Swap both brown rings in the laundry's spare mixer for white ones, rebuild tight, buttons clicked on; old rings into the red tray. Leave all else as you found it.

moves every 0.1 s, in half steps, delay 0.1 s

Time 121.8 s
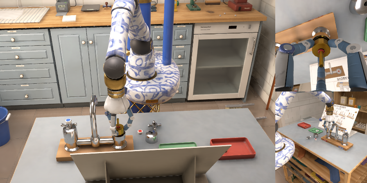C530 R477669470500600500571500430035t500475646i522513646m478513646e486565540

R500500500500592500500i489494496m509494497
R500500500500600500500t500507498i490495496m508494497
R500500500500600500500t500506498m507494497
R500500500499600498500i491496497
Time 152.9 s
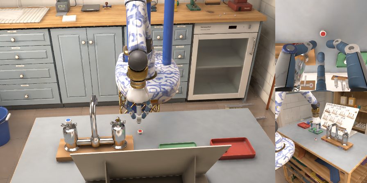C530 R497675493500600500589500455025t500480646i518511646m483510645e494556552

R502542504m498501501
R501520502
R500506500
hold
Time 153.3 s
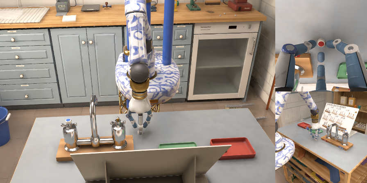C530 R498686495500600500589500455028t500478646i519511646m481511646e493559546

hold
R500510500
R500522500t500502500i498499500m502499500
R500526500t500505500i496497500m504498500
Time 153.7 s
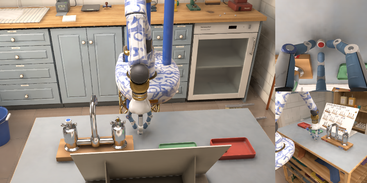C530 R498687495500600500589500455029t500478646i519511646m481511646e493560545

R500522500
R500514500t500505500i496497500m504498500
Rt500503499i495497498m505497498
Rt500514493i482490490m518490490
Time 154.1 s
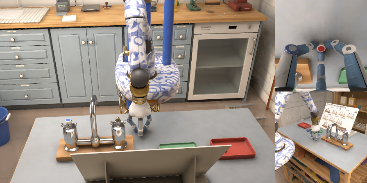C530 R498691495500600500589500455019t500483646i515509647m485509647e493562542

Rt500523486i472484479m528484479
R501500502t500523486i472484479
R501488502t500522488i474484481m526485481
R500470500t500522487i473483479m527484480
